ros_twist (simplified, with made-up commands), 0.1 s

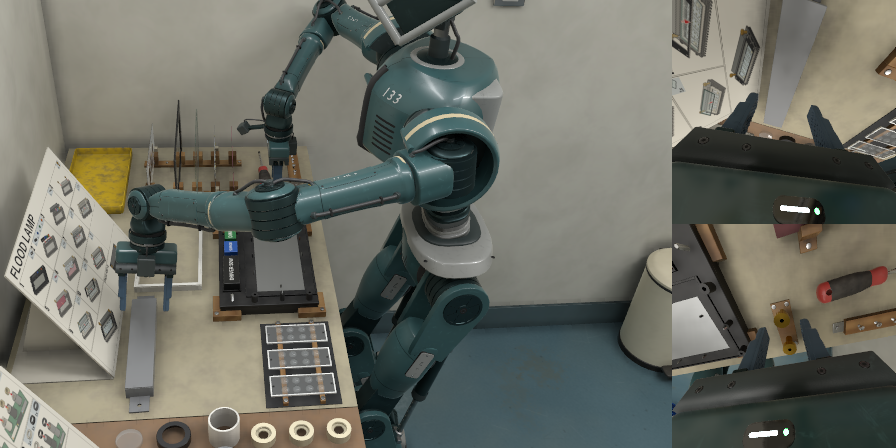R 303 -292 86, 1 0 -100, -1 -100 0, 44. L 588 171 104, 9 26 -96, -99 -4 -11, 70. Base. Camera 428 1299 1124, -14 -79 -59, -99 13 7

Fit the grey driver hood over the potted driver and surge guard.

right_twist: {linear: {x: 0.000, y: 0.000, z: 0.000}, angular: {x: 0.00, y: 0.00, z: 0.00}}
right_gripper: {position: 0.044}
left_twist: {linear: {x: 0.018, y: 0.047, z: -0.137}, angular: {x: 0.00, y: 0.00, z: 0.00}}
left_gripper: {position: 0.070}
cmd_vel: {linear: {x: 0.000, y: 0.000}, angular: {z: 0.00}}
